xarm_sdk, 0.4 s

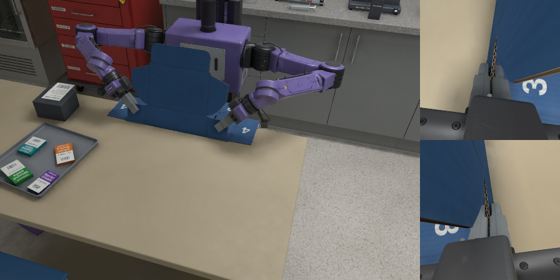R 475 -148 902, 21 70 -69, 96 0 29, 6. L 477 181 899, 21 -70 -68, -96 0 -29, 7. Base. Camera 1484 463 1716, -73 -23 -64, -30 95 0
right.set_servo_cartesian([475.4, -147.7, 902.0, 157.0, -41.8, 105.8])
right.set_gripper_position(58)
left.set_servo_cartesian([477.2, 181.4, 898.7, -156.7, -41.8, -106.0])
left.set_gripper_position(59)
base.move(0.0, 0.0, 0.0)

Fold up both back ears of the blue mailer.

right.set_servo_cartesian([487.0, -145.4, 902.7, 187.8, -42.4, 71.2])
right.set_gripper_position(3)
left.set_servo_cartesian([492.4, 181.3, 899.5, -188.2, -43.0, -78.1])
left.set_gripper_position(2)
base.move(0.1, 0.0, 0.0)
